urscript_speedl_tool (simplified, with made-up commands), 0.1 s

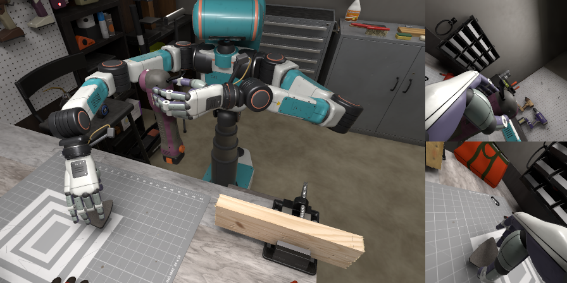R -301 558 407, 1 100 0, 33 0 -94, 67, tips 16 -5 122, 21 99 121, 4 55 117, -13 101 120, -31 109 93. L -108 279 531, -91 -8 40, 40 0 92, 51, tips 14 -14 122, 20 -80 123, 4 -81 123, -13 -82 119, -28 -78 107. Camera 634, 1 64 76, 100 -1 0

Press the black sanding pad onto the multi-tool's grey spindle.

right: speedl(in_tool([-0.003, 0.006, 0.002, 0.00, 0.00, 0.00]), a=5)
right: rq_move(86)
right: set_thumb([0.000, 0.000, 0.000])
right: set_index([0.000, 0.000, 0.000])
right: set_middle([0.004, -0.023, -0.016])
right: set_ring([0.000, 0.000, 0.000])
right: set_little([0.000, 0.000, 0.000])
left: speedl(in_tool([-0.003, -0.005, -0.002, 0.00, 0.00, 0.00]), a=5)
left: rq_move(154)
left: set_thumb([0.000, 0.000, 0.000])
left: set_index([0.000, 0.000, 0.000])
left: set_middle([0.000, 0.000, 0.000])
left: set_ring([0.000, 0.000, 0.000])
left: set_little([0.000, 0.000, 0.000])
